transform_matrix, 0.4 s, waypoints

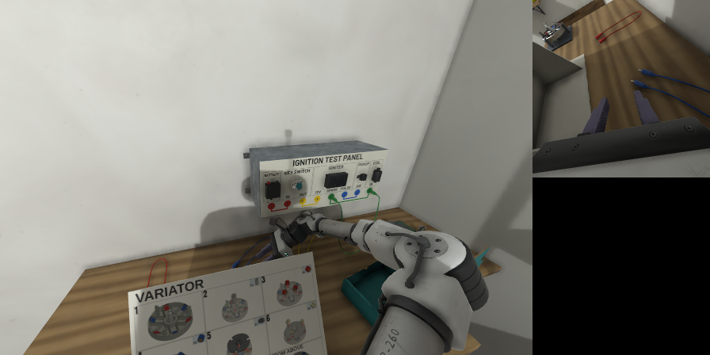R 727 -17 92, -11 77 -63, 99 3 -13, 45. Base. Camera 262 -6 632, 91 -6 -41, -7 -100 0
matrix: 0.077 0.991 -0.107 0.727 0.639 0.033 0.768 -0.017 0.765 -0.128 -0.631 0.092; gripper: 0.045
base: 0.000 0.000 0.000

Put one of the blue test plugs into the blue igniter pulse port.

matrix: -0.157 0.957 -0.242 0.719 0.509 0.289 0.811 0.033 0.846 0.004 -0.533 0.051
